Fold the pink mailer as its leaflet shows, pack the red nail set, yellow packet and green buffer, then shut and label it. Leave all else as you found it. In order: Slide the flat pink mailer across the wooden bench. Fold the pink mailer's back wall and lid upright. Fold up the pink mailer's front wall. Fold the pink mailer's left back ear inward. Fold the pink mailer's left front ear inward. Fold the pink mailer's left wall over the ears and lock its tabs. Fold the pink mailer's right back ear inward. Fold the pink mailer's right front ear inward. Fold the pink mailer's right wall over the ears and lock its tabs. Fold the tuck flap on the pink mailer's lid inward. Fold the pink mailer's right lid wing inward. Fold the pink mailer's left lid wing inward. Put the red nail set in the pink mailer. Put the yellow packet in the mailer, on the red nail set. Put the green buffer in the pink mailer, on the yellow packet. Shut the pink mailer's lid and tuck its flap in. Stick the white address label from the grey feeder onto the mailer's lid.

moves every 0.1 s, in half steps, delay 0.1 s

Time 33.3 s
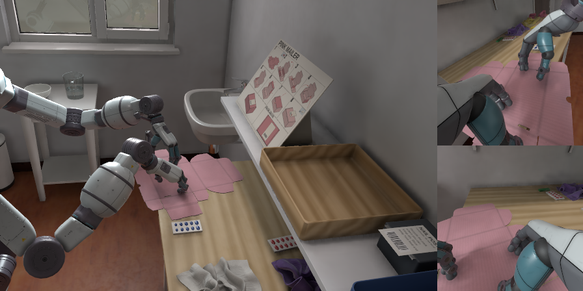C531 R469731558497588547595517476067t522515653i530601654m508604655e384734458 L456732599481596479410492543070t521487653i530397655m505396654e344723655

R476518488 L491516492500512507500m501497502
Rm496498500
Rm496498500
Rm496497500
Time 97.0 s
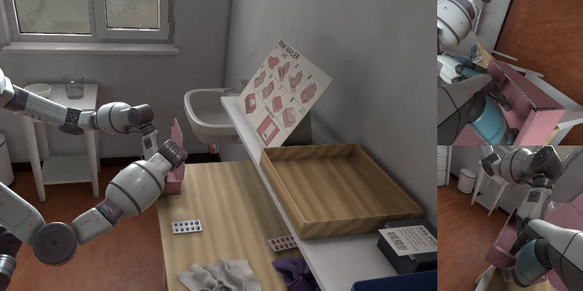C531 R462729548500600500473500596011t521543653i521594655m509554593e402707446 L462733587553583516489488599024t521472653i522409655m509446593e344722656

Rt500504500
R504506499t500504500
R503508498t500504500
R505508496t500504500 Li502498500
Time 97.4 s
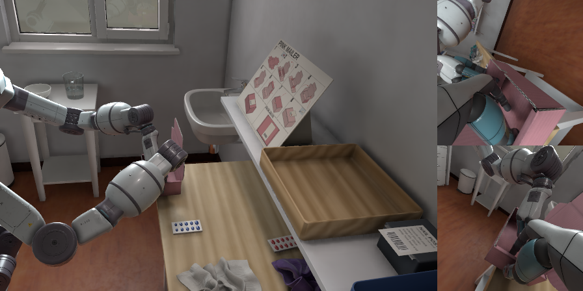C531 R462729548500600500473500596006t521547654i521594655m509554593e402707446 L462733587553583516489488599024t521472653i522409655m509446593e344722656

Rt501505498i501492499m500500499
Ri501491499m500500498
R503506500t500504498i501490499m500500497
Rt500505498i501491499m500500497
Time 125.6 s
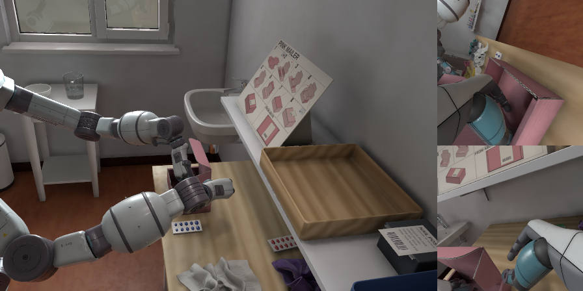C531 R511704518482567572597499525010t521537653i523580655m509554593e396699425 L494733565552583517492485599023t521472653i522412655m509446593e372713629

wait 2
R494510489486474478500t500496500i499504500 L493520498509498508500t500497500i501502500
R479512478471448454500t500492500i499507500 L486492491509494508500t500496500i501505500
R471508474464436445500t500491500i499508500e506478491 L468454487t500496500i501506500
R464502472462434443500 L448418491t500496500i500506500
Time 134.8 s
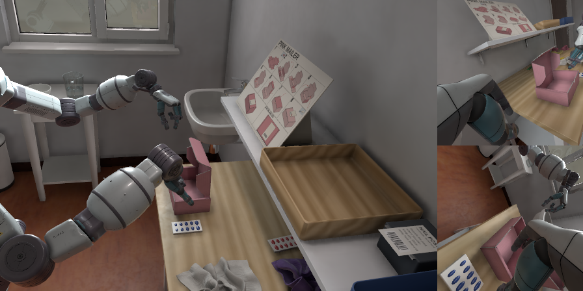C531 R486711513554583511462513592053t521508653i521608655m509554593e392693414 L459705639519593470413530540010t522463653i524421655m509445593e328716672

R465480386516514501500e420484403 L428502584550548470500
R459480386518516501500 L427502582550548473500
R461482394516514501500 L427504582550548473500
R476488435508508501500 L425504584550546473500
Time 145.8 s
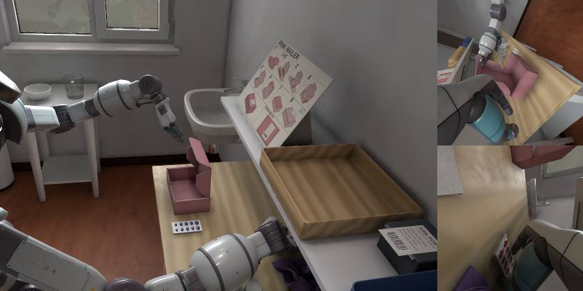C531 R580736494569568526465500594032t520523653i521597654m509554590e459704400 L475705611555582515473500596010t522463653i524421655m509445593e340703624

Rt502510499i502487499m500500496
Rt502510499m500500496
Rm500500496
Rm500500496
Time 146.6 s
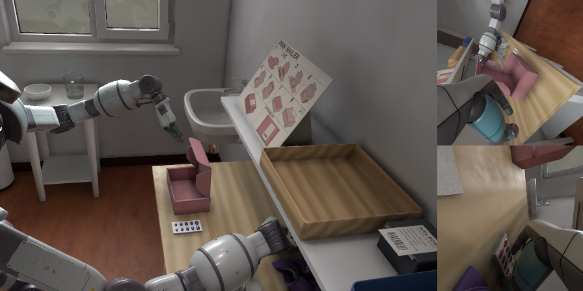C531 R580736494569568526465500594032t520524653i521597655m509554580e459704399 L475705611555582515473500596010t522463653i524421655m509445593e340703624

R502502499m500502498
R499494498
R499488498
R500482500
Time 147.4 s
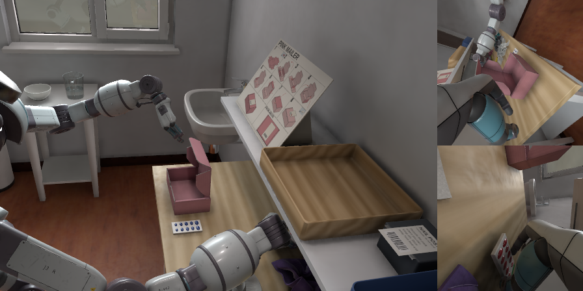C531 R579730493569568526465500594033t521523653i522596655m509556578e459702398 L475705611555582515473500596010t522463653i524421655m509445593e340703624

R450474487
R414478479
R385486474
R373490478e447530400
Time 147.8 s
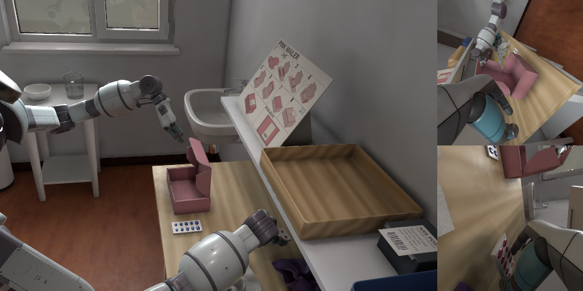C531 R563726489569568525465501594033t521523653i522596655m509556578e453707382 L475705611555582515473500596010t522463653i524421655m509445593e340703624

R369488496501500502500e451522414
R369482516501502502500
R368478531501504502500
R370476540501506502500
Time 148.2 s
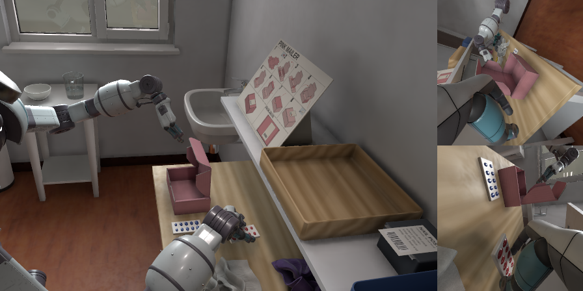C531 R535722491570568523468501595033t521523653i522596655m509556578e444712367 L475705611555582515473500596010t522463653i524421655m509445593e340703624

R370472543501506502500
R371472542501504502500
R373472540500504500500
R375474544498506501500
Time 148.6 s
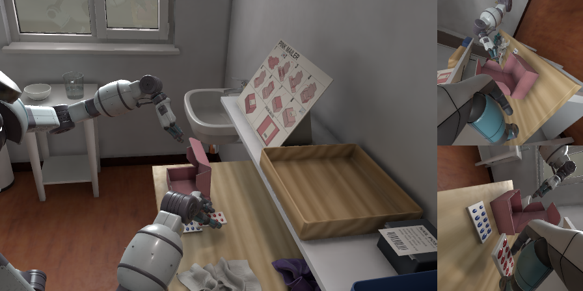C531 R510717498571568521471500596033t521523653i522596655m509556578e440715366 L475705611555582515473500596010t522463653i524421655m509445593e340703624

R388480554500506503500
R408486567501504502500
R436496585
R458504601
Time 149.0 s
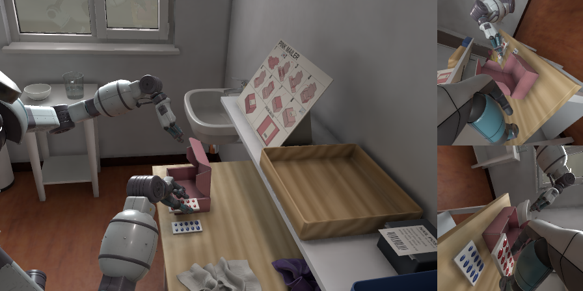C531 R487713513571568518475500597033t521523653i522596655m509556578e440723379 L475705611555582515473500596010t522463653i524421655m509445593e340703624

R470508610
R473510610
R472510609
R474508602
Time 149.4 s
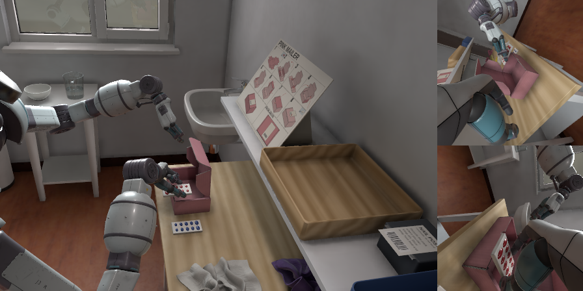C531 R480715536571568518475500597033t521523653i522596655m509556578e443727403 L475705611555582515473500596010t522463653i524421655m509445593e340703624

R484504565
R494502522
Rt499511498
hold
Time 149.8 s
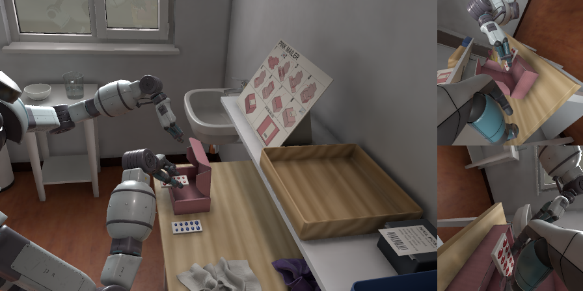C531 R478715545571568518475500597033t521523653i522596655m509556578e443728411 L475705611555582515473500596010t522463653i524421655m509445593e340703624

hold
hold
R526504518
R552508536
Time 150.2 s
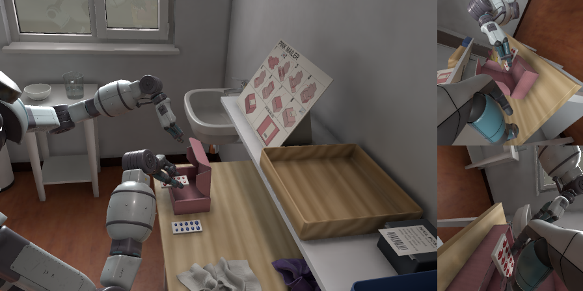C531 R480716546571568518475500597033t520523653i522596655m509556578e444727412 L475705611555582515473500596010t522463653i524421655m509445593e340703624

R562510543t502512498
R556512541
R538528527499498506500
R517546512497498510500
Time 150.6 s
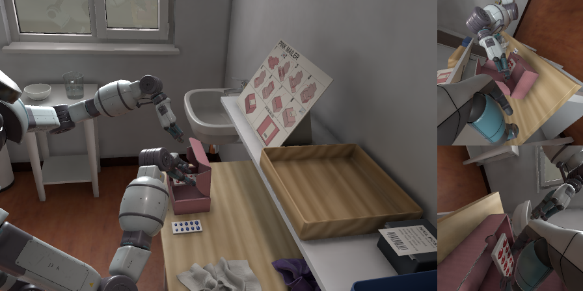C531 R491720554569570518475500597033t521523653i522596655m509556578e446725418 L475705611555582515473500596010t522463653i524421655m509445593e340703624

R508556501498500511500
R503558500498500511500
R502550499499500508500
R500536500
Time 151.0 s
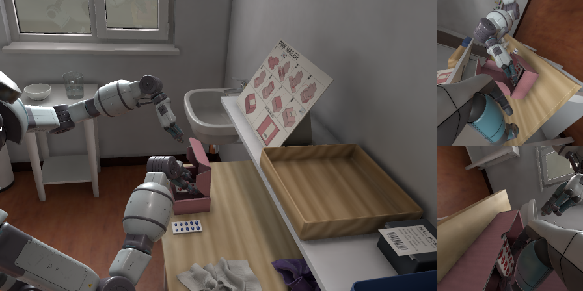C531 R492731554564575517474500597033t521523653i522596655m509556578e443727418 L475705611555582515473500596010t522463653i524421655m509445593e340703624

R500520500
hold
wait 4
R499498498
hold
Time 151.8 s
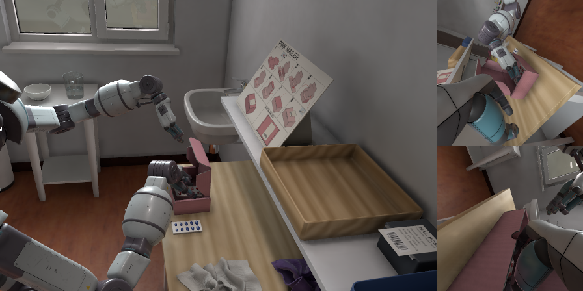C531 R492734554564575517474500597033t521523653i522596655m509556578e443728418 L475705611555582515473500596010t522463653i524421655m509445593e340703624

hold
hold
Rt500506499i500494499
Rt500499500i500499500
Ri500501500
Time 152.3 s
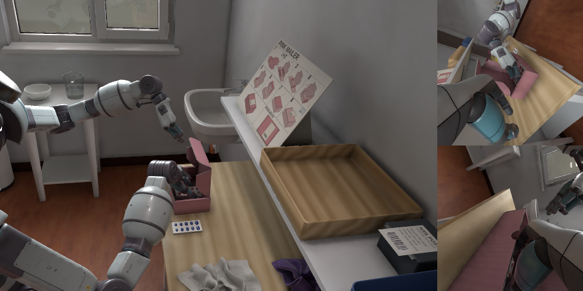C531 R492734554564575517474500597034t521522653i521597655m509556578e443728417 L475705611555582515473500596010t522463653i524421655m509445593e340703624

hold
Rt500499500i500501500
Ri500501500
Rt500495500i500505500m500500501
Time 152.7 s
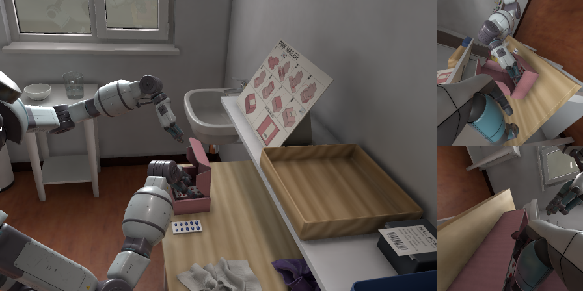C531 R492734554564575517474500597036t521520653i521598655m509556578e443728417 L475705611555582515473500596010t522463653i524421655m509445593e340703624

Rt500492500i500507500m500499506
Rt501493500i500505500m500500507
Rm500500507
Rm500500507
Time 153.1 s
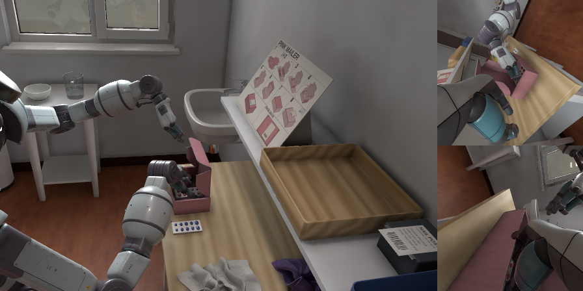C531 R492734554564575517474500597046t521513653i521604655m509556585e443728417 L475705611555582515473500596010t522463653i524421655m509445593e340703624

Rm500499506
Rm500499505
hold
R496486498
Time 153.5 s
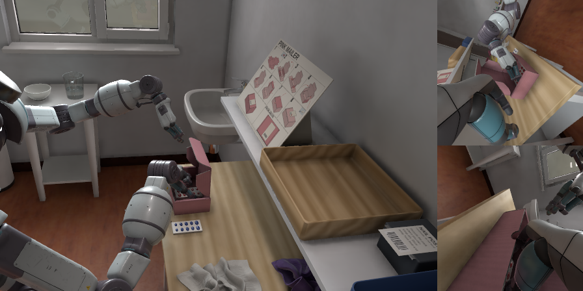C531 R492734554564575517474500597046t522513653i521604655m509554592e443728417 L475705611555582515473500596010t522463653i524421655m509445593e340703624

R489462498498500501500
R475440494
R455424484
R451424464
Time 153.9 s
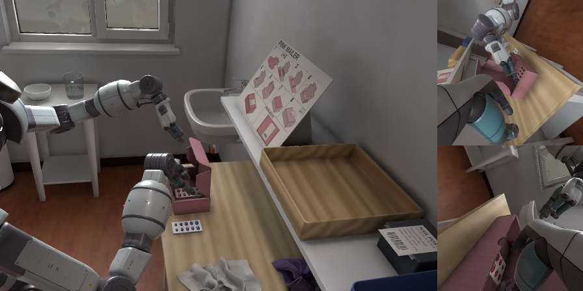C531 R486722552563576517474500597046t522513653i521604655m509554592e445725418 L475705611555582515473500596010t522463653i524421655m509445593e340703624

R462436443500502500500
R488456417
R508476391
R522486373i500499500
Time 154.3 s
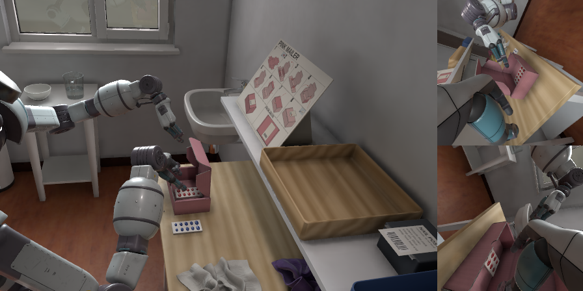C531 R482712539564575517475500597046t522513653i521604655m509554592e446724410 L475705611555582515473500596010t522463653i524421655m509445593e340703624

R523490368
R526490368
R530490373
R540494380e474478392
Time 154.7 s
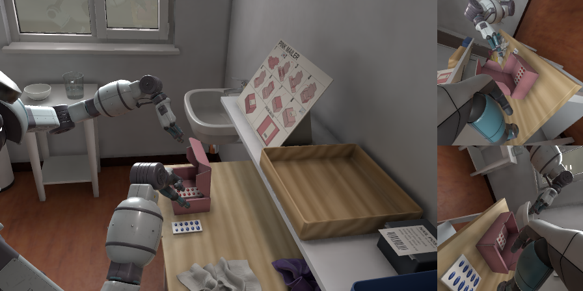C531 R488709508564575517475500597046t522513653i521603655m509554592e442720378 L475705611555582515473500596010t522463653i524421655m509445593e340703624

R556498391e475476406
R568502401498502501500e477472420
R576504405e480468430
R578506407498502501500e480470437
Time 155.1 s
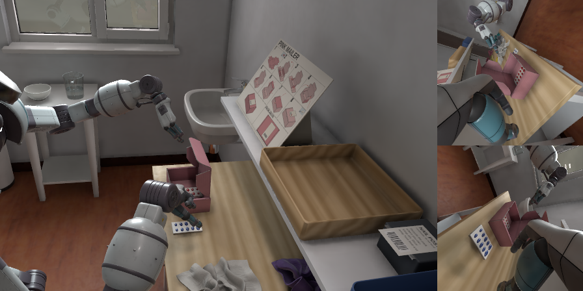C531 R501709486564576516475500597046t522513653i521603655m509554592e437715360 L475705611555582515473500596010t522463653i524421655m509445593e340703624

R579504408500502503500
R577504410
R577504410498502501500
R576504408
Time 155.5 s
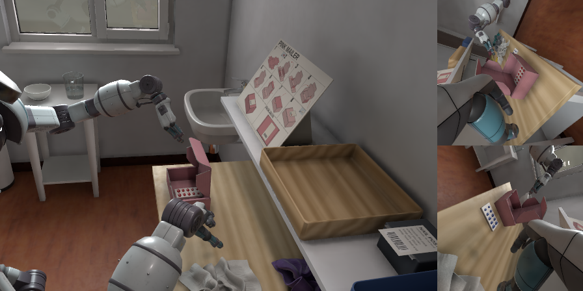C531 R518710466562577515476500597046t522513653i521603655m509554592e434708349 L475705611555582515473500596010t522463653i524421655m509445593e340703624

R577504410
R577504410498502501500
R577504410
R577504410
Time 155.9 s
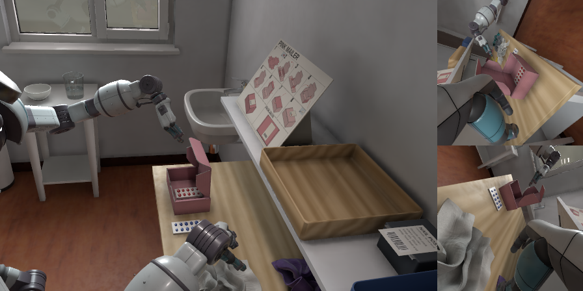C531 R535711447562577515476500597046t522513653i521603655m509554592e433704344 L475705611555582515473500596010t522463653i524421655m509445593e340703624

R576504411500504500500
R574504409
R576504408498502501500
R560502430
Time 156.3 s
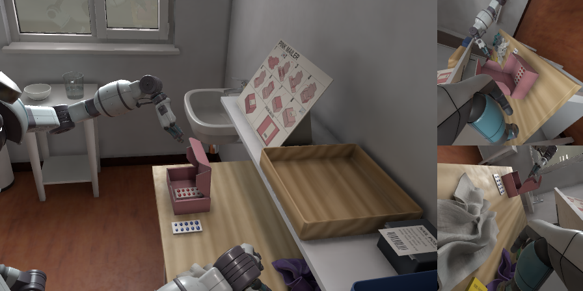C531 R552712427561578514477500597046t522513653i521603655m509554592e435700343 L475705611555582515473500596010t522463653i524421655m509445593e340703624

R529502468
hold
R497498502
hold
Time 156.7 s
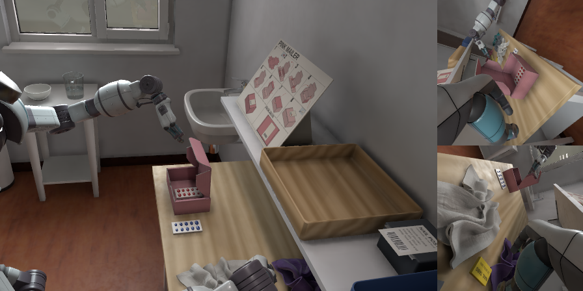C531 R555712423561578514478500597046t522513653i521603655m509554592e436700344 L475705611555582515473500596010t522463653i524421655m509445593e340703624

R500500500
R503504500t500502500i500498500
R507524500t500504500i500497500
R513548500500498500500t500508500i501493500m500500498
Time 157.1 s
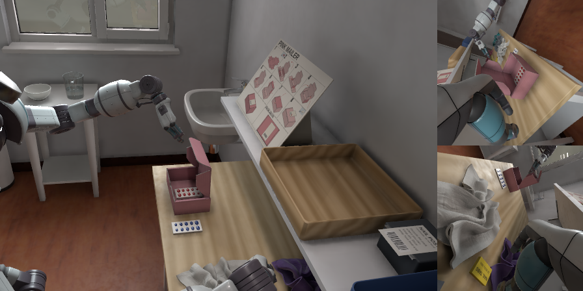C531 R556714423561578514478500598044t522514653i521602655m509554592e436700344 L475705611555582515473500596010t522463653i524421655m509445593e340703624

R516560501t500502500i500499500m500500501
R517560500500498500500t500498500
R516558498500496500500
R516554501
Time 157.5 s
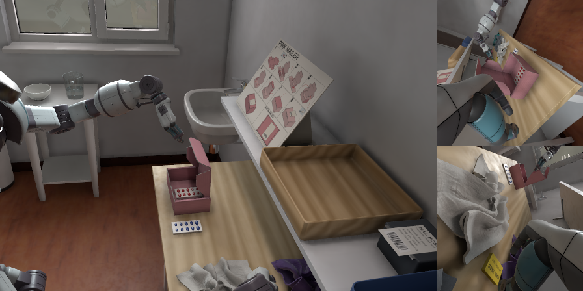C531 R559727423561578515475500597042t522516653i522600655m509554593e436705348 L475705611555582515473500596010t522463653i524421655m509445593e340703624

R513544500i500501500
R511532502
R508526504
R507524502
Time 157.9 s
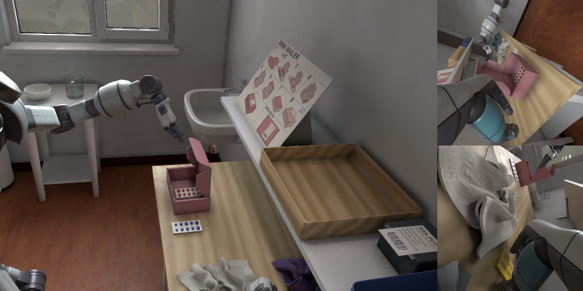C531 R562735423561578516475500597043t522515653i521601655m509554593e437708351 L475705611555582515473500596010t522463653i524421655m509445593e340703624

R504516499
hold
hold
hold
Rt501504500i500496500
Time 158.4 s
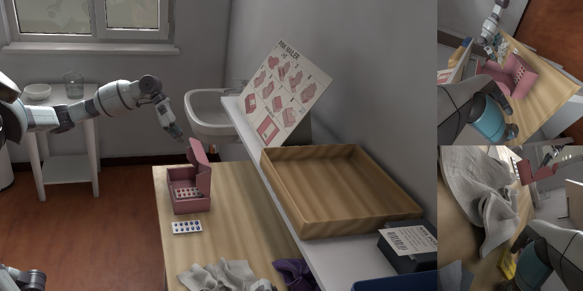C531 R562736423561578516475500597043t520515653i521602655m509554593e437708352 L474705611555582515473500596010t522463653i524421655m509445593e340703624

Rt501505500i500495500
Ri501495500
Rt502505500i501495500
Ri501495500
Rt502504500i501495500
Rt502504500i501495500
Ri501495500
Rt502504500
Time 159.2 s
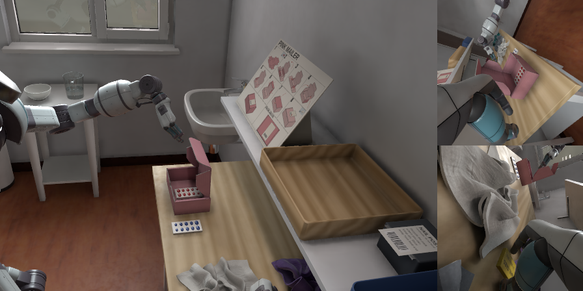C531 R562736424561577516475500597036t520521653i521599655m509554593e437708352 L475705611555582515473500596010t522463653i524421655m509445593e340703624

Ri501495500
Rt502504500
Ri501495500
Ri501500500
Rt502503500
Rt502503500
Rt502503500
hold
